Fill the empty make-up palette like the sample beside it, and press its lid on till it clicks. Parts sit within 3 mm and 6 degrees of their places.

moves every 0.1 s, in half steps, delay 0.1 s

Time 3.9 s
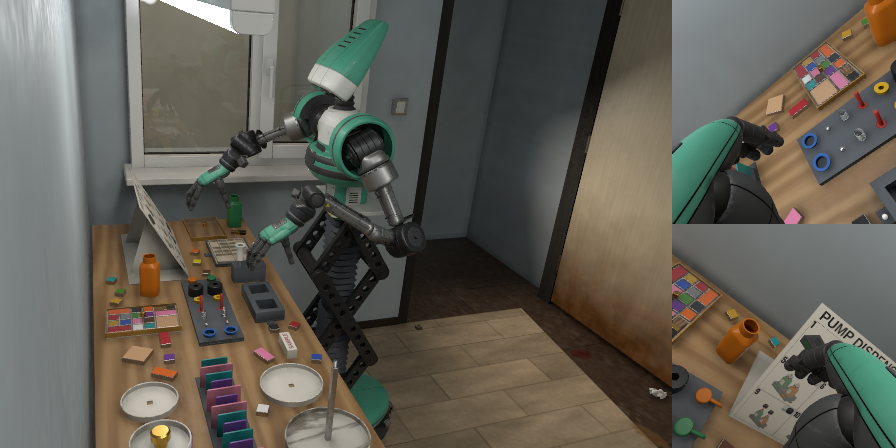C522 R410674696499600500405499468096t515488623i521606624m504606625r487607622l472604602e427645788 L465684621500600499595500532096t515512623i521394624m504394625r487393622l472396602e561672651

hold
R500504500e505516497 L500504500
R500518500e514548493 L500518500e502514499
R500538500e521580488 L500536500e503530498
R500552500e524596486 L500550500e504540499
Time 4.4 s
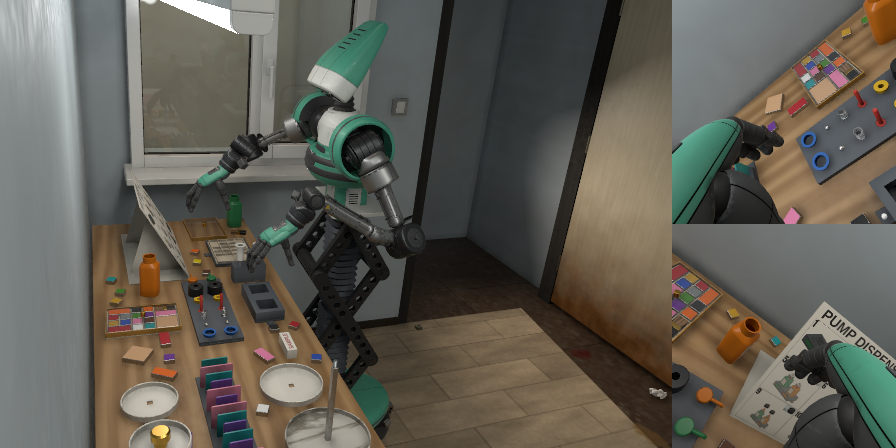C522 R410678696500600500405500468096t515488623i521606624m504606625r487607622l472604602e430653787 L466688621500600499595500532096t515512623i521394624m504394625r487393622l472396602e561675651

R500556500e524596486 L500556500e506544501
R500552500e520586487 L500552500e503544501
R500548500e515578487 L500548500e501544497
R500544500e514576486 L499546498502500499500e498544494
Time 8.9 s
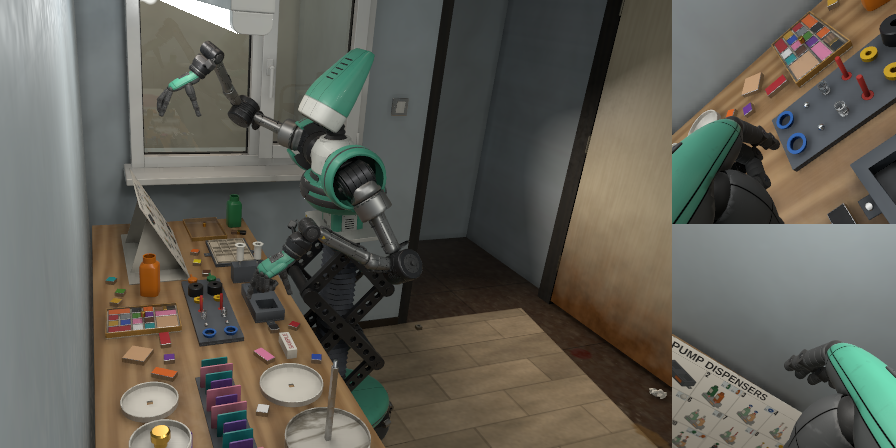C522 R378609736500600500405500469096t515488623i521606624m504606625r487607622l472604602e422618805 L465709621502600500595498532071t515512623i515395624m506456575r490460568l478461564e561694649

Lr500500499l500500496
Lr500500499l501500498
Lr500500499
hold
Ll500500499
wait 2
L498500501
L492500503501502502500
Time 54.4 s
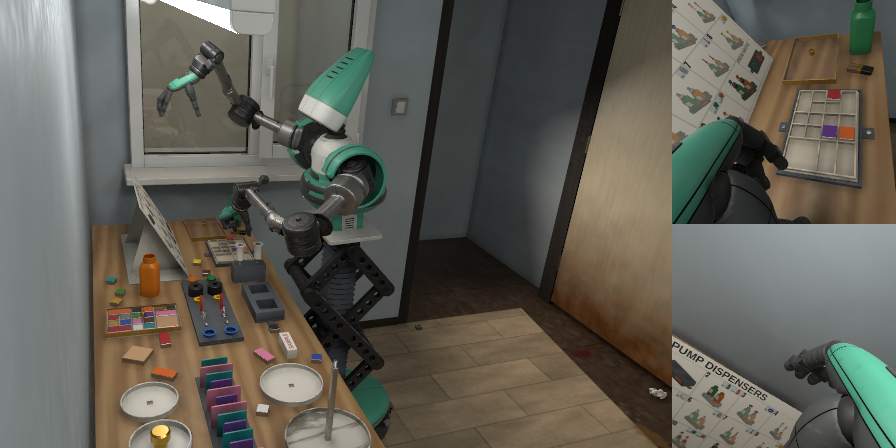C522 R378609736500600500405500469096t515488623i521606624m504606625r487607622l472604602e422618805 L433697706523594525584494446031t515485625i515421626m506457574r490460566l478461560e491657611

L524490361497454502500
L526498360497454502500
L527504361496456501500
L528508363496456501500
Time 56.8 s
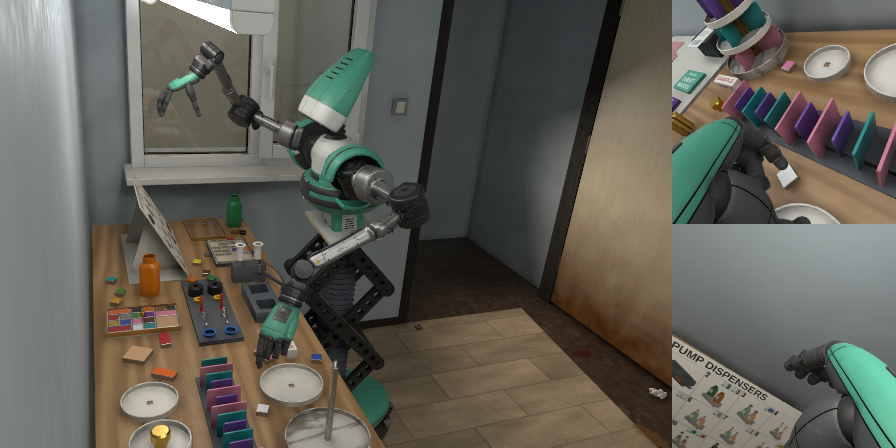C522 R378609736500600500405500469096t515488623i521606624m504606625r487607622l472604602e422618805 L470713544485599504522499598031t515485625i515421626m506457574r490460566l478461560e551631606

L519528427497474495500
L512528453496482498500
L506524477
L501518490497496499500
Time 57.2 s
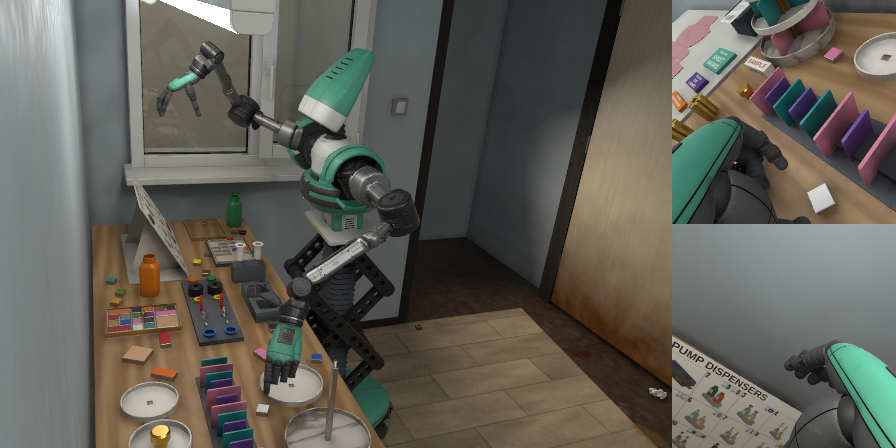C522 R378609736500600500405500469096t515488623i521606624m504606625r487607622l472604602e422618805 L474718532486599501508500600031t515485625i515421626m506457574r490460566l478461560e545636603

L498510497500498500500
hold
hold
hold
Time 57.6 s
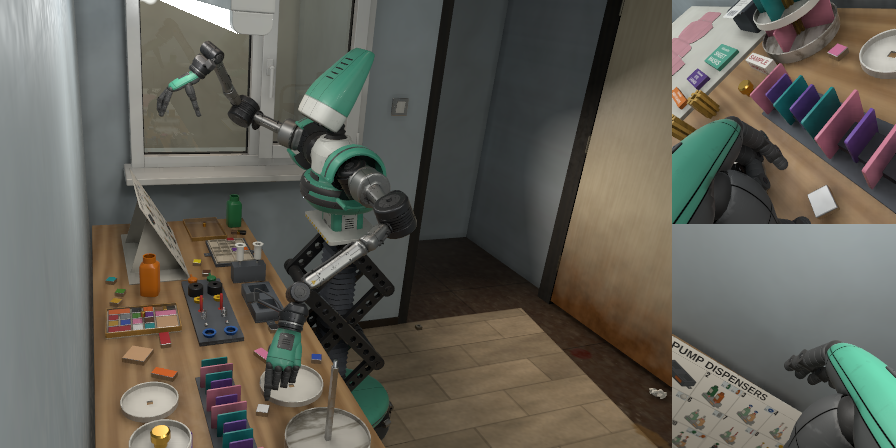C522 R378609736500600500405500469096t515488623i521606624m504606625r487607622l472604602e422618805 L473720532486599501507500600031t515485625i515421626m506457574r490460566l478461560e544636603

hold
L497510502
L493524504
L489538505500502500500
L488544503
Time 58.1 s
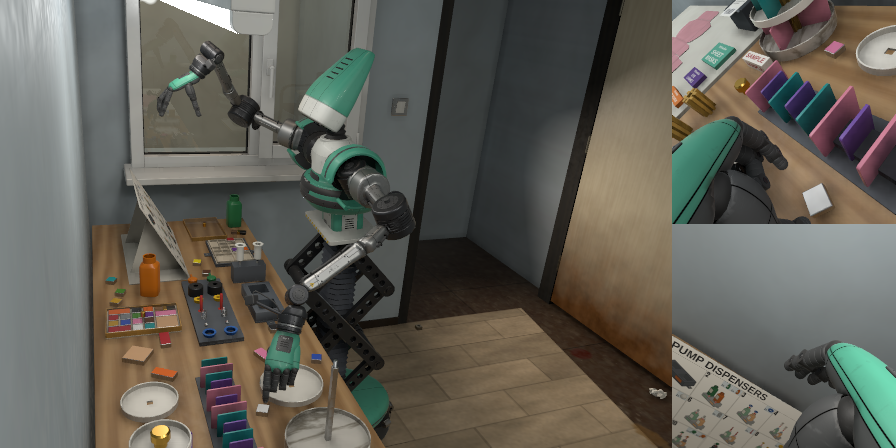C522 R378609736500600500405500469096t515488623i521606624m504606625r487607622l472604602e422618805 L472724533486599501507500600031t515485625i515421626m506457574r490460566l478461560e542638603

L491536504499502498500
L492524503
L498510501
hold
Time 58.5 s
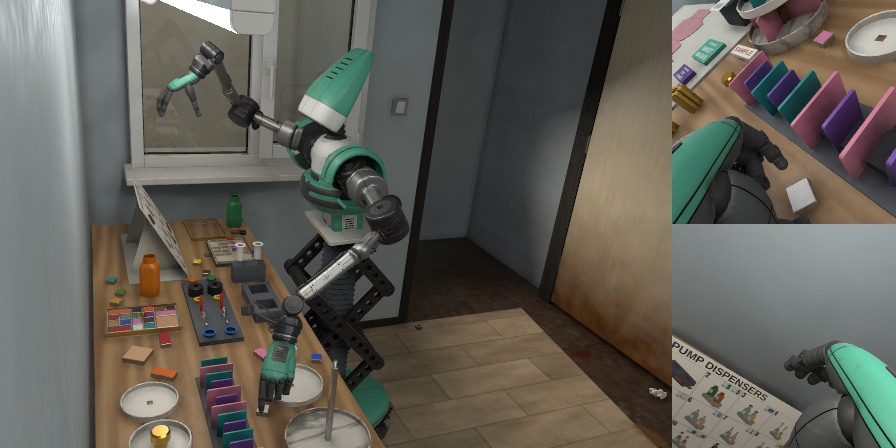C522 R378609736500600500405500469096t515488623i521606624m504606625r487607622l472604602e422618805 L470730533487599501508500600031t515485625i515421626m506457574r490460566l478461560e539640602

hold
hold
L499512498501500502500t500496500i500504500
L498524497t500494500i500506500
L499528498i500506499
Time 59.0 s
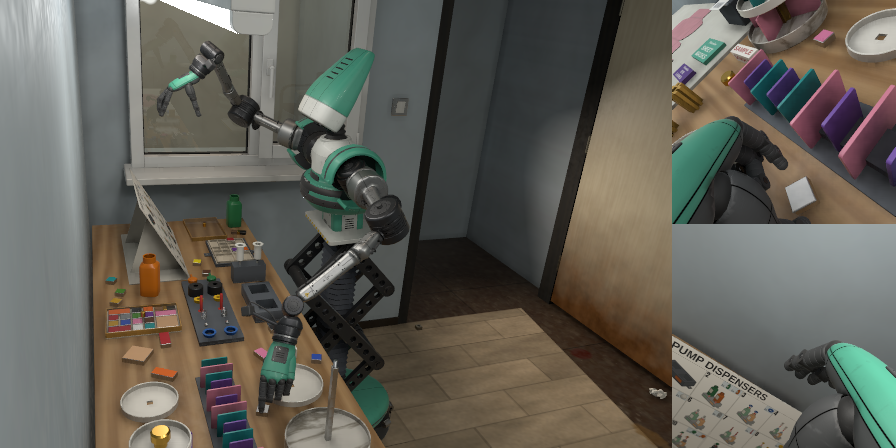C522 R378609736500600500405500469096t515488623i521606624m504606625r487607622l472604602e422618805 L470731533486599501508500600028t515484625i515423626m506457574r490460566l478461560e538641602

L499522498t500495499i500507499
L502514499t500495500i499506500
L500508500t500495500
Li500505500
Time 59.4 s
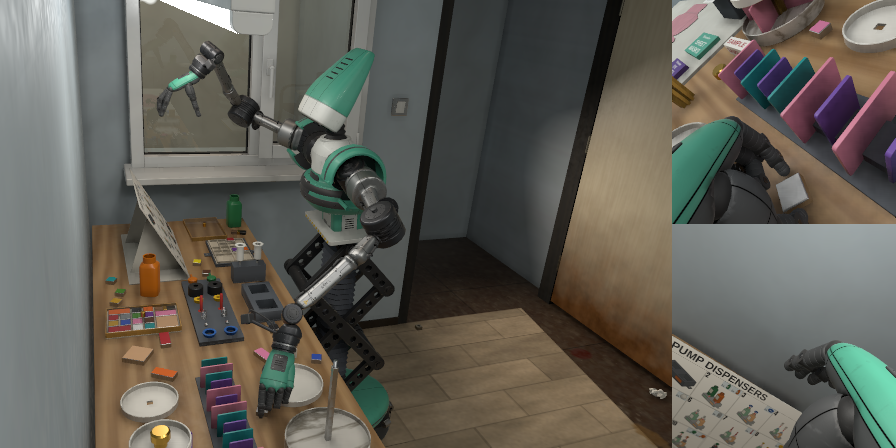C522 R378609736500600500405500469096t515488623i521606624m504606625r487607622l472604602e422618805 L470735532486599501508500600018t515477624i515431626m506457574r490460566l478461560e536643602

Lt500495500i501507500
Lt500495500
Lt500498499i500503499
Lt500493498i500506498m500500499r500500499l500500499
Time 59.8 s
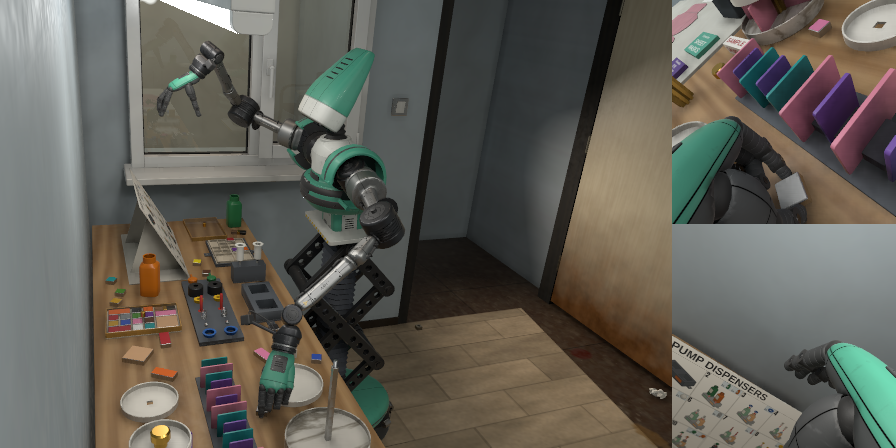C522 R378609736500600500405500469096t515488623i521606624m504606625r487607622l472604602e422618805 L470735532486599501508500600013t515474625i515434626m506457574r490460566l478461560e536643602

Lt501489497i501510497m500500497r500500497l501500497
Lt501487497i502511497
Lt501487497i502512496m500500497r500500497l501499497
Lm500500497r500500497l501499497
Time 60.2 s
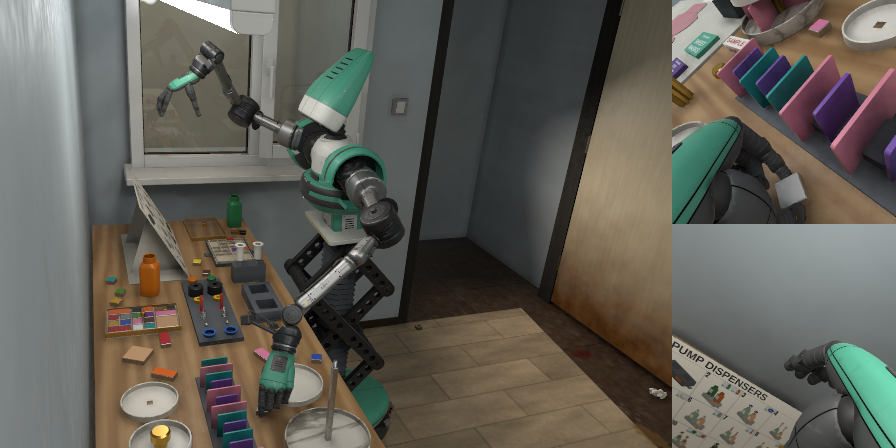C522 R378609736500600500405500469096t515488623i521606624m504606625r487607622l472604602e422618805 L470735532486599501508500600012t515473624i516435626m506457571r490460563l479461557e536643602

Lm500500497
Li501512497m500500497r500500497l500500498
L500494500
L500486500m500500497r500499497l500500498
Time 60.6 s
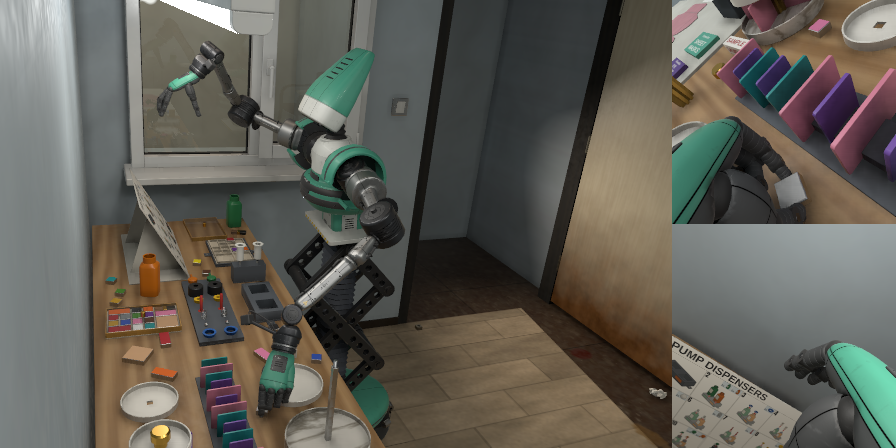C522 R378609736500600500405500469096t515488623i521606624m504606625r487607622l472604602e422618805 L470735532486599501508500600012t515473624i515435625m506457567r490460560l479460554e536643602

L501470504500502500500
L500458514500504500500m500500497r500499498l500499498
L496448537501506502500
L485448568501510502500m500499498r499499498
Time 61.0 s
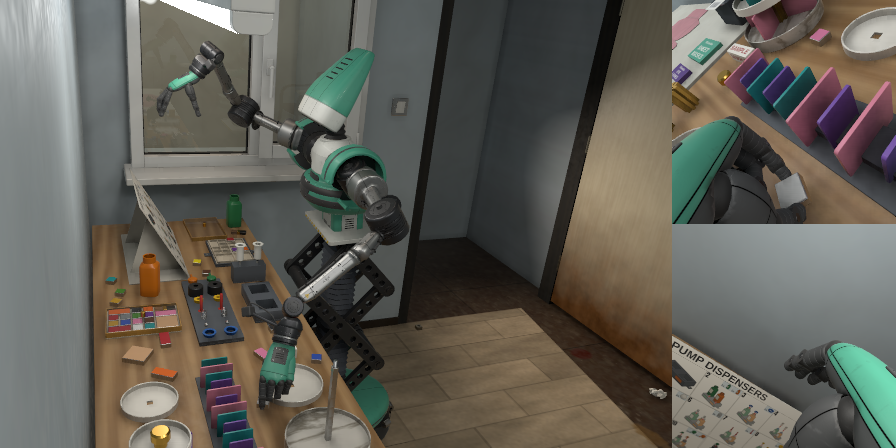C522 R378609736500600500405500469096t515488623i521606624m504606625r487607622l472604602e422618805 L470728536486599502510500599012t515473624i515435625m506456564r490459557l479459552e541639602

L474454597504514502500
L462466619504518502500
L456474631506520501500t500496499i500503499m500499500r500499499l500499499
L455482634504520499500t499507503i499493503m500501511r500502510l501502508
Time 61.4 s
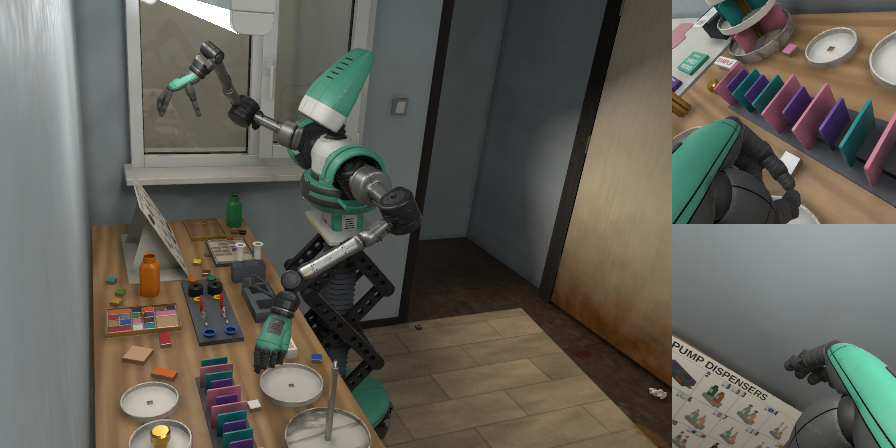C522 R378609736500600500405500469096t515488623i521606624m504606625r487607622l472604602e422618805 L463720557485599505522499598000t516461621i517447622m506455563r490458556l478459551e548633604

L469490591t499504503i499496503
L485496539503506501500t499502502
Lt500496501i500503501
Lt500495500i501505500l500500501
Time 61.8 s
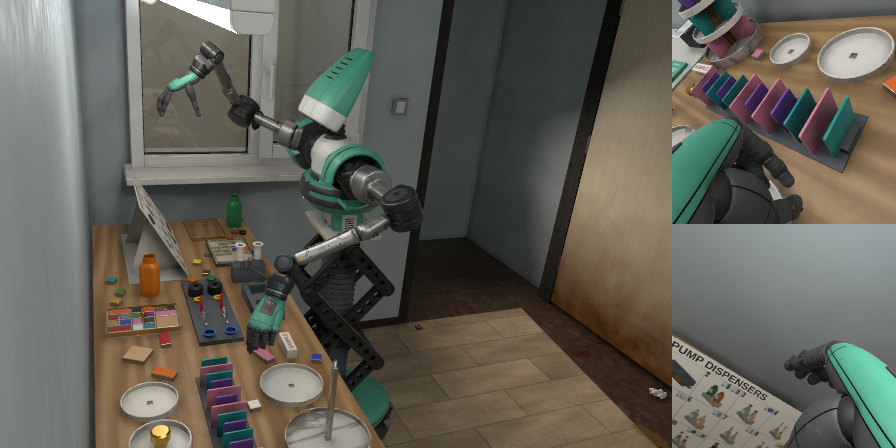C522 R378609736500600500405500469096t515488623i521606624m504606625r487607622l472604602e422618805 L459719569485599507527497596000t515464624i516443626m506457574r490460566l479461559e548632605

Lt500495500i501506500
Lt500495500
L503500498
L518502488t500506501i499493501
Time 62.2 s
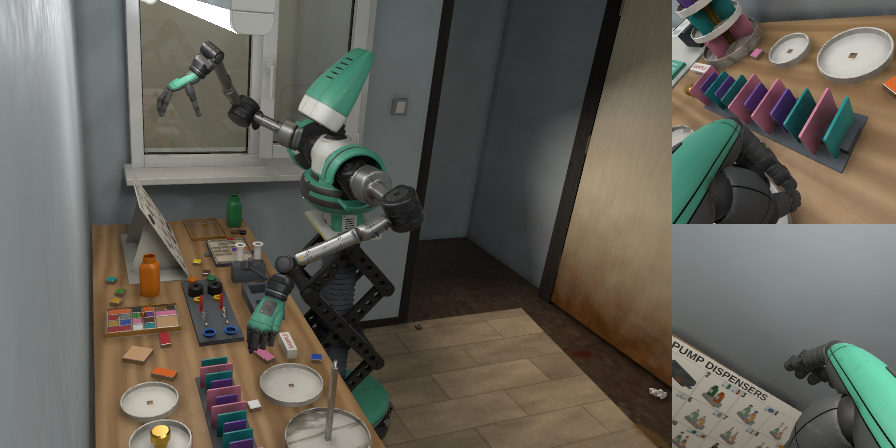C522 R378609736500600500405500469096t515488623i521606624m504606625r487607622l472604602e422618805 L459719569485599507527497596000t515460625i517447626m506457574r490460566l479461560e549632605

L535506474500494500500t500519501i499481501
L555510453499480503500t500524499i498476500
L560514435498462508500t500519498i499481498
L548518417498446511500t500510499i500489498
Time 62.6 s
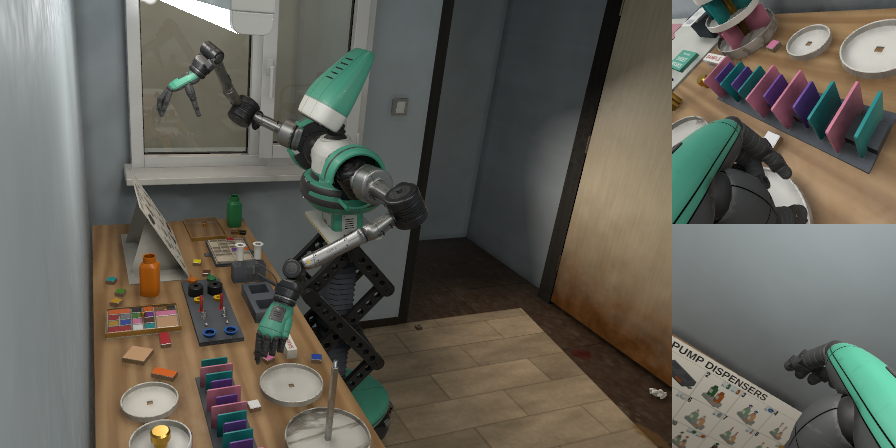C522 R378609736500600500405500469096t515488623i521606624m504606625r487607622l472604602e422618805 L468721560482598505515498599025t515481625i515426626m506457574r490460566l479461560e551630606

L522520408497440509500
L492522409497442509500i500498500
L471524421496450508500
L465524441494460506500
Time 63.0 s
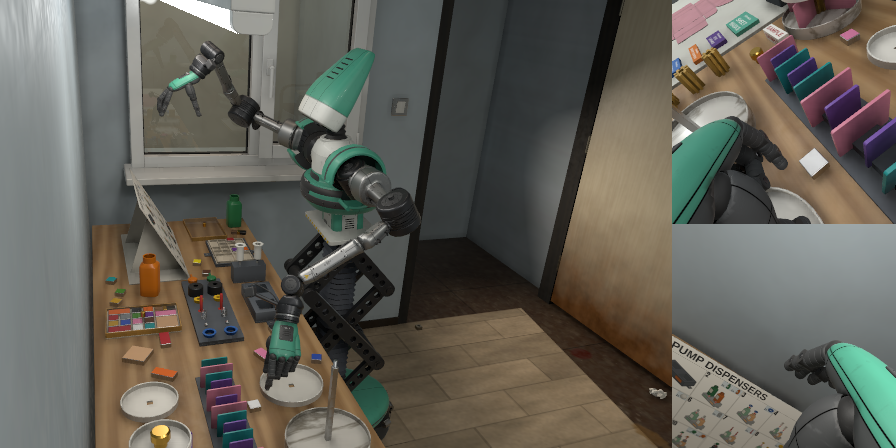C522 R378609736499600500405500469096t515488623i521606624m504606625r487607622l472604602e422618805 L469725543475597495477499597031t515485625i515421626m506457574r490460566l479461560e542637603

L473524463495472503500
L484518480
L493514490
L498506497498498501500
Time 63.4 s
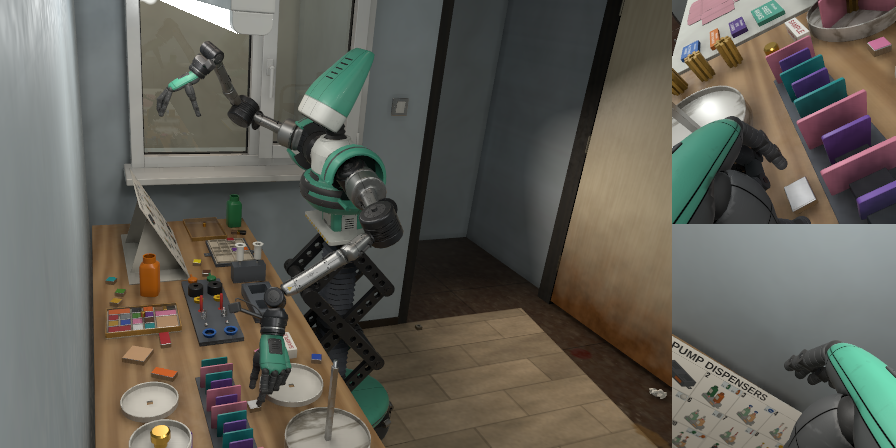C522 R378609736500600500405500469096t515488623i521606624m504606625r487607622l472604602e422618805 L465729537474596491465500594031t515485625i515421626m506457574r490460566l479461560e535643601

hold
L498500501500500500500
hold
hold
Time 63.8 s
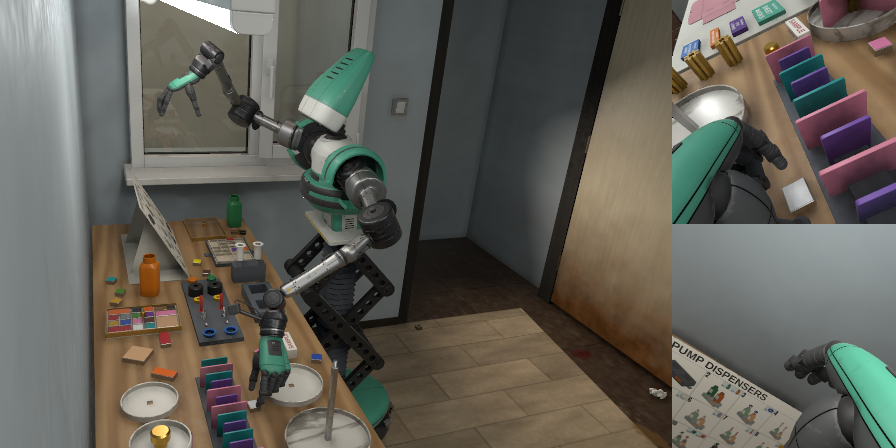C522 R378609736500600500405500469096t515488623i521606624m504606625r487607622l472604602e422618805 L465730537474596490464500593031t515485625i515421626m506457574r490460566l479461560e535643601

L501510497500496500500t500498500i500501500
L502522496500494500500t500494500i500505500
L502528496500494500500
L501524497497494499500t500494500i500506500
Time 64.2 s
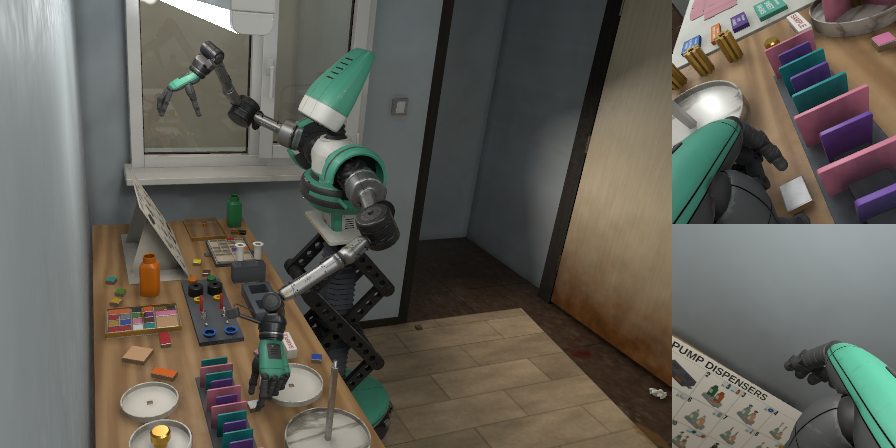C522 R378609736500600500405500469096t515488623i521606624m504606625r487607622l472604602e422618805 L465733536474596490462500592025t515481625i515425626m506457574r490460566l479461560e533645601

L499516498t500495500i500506500
L500508500500498500500t500495500i500506500
Lt500495500i500506500
Lt500494500i500506500
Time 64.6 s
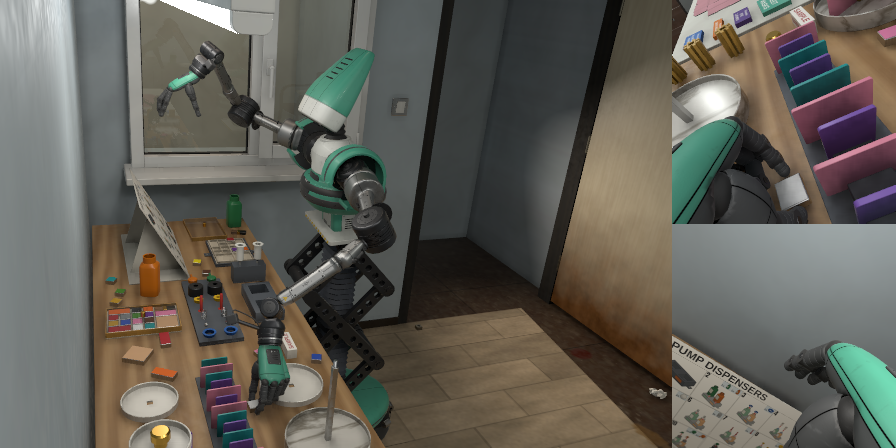C522 R378609736500600500405500469096t515488623i521606624m504606625r487607622l472604602e422618805 L465736536475596489460500592016t515475625i515431626m506457574r490460566l479461560e531647601

Lt500494500i500506500
Lt500498499i500503499
Lt500494498i501507498m500500499r500500499l500500499
Lt500490497i501511497m500500497r500500497l501500497
Lt501487497i502512497
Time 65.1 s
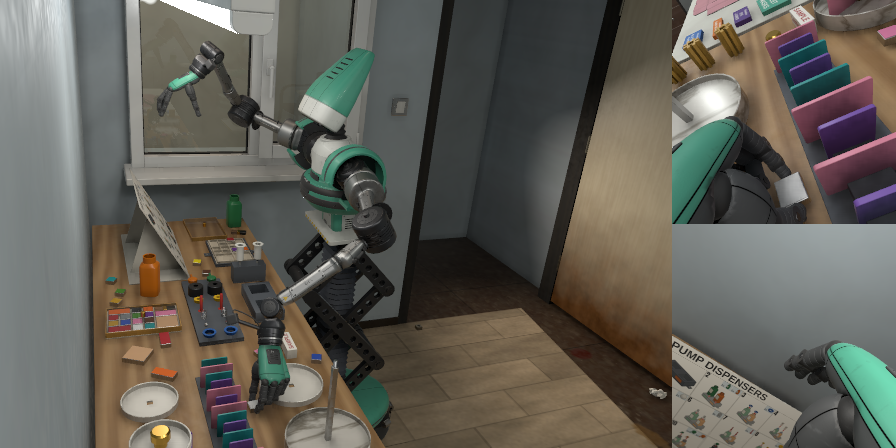C522 R378609736500600500405500469096t515488623i521606624m504606625r487607622l472604602e422618805 L465736536475596489460500592013t515473625i515434626m506457573r490460566l479461559e531647601

Lm500500497r500500497l501499497
Lt501487497i502512497m500500497r500500497l501500497
Lm500500497
Lm500500497r500500497l500500498
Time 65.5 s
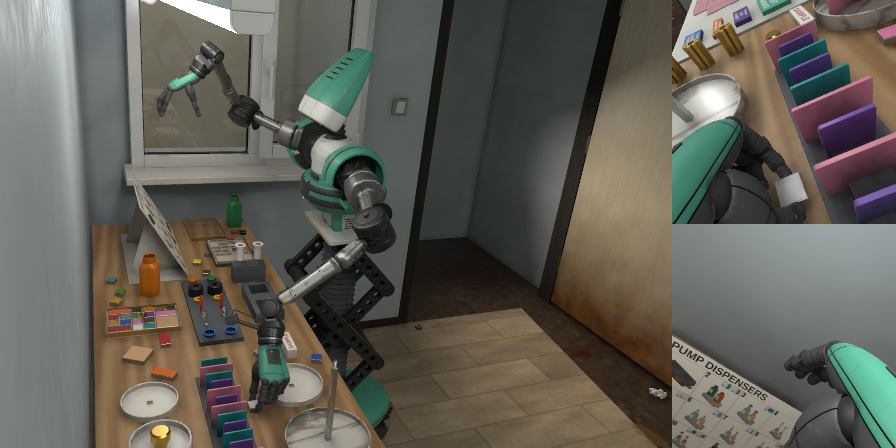C522 R378609736500600500405500469096t515488623i521606624m504606625r487607622l472604602e422618805 L465736536475596489460500592012t515472625i516434626m507456569r490460562l479461555e531647601

L500496500
L500492500m500500497r500499497l500499498
L501486502
L501480502m500500497r500499498l500499498
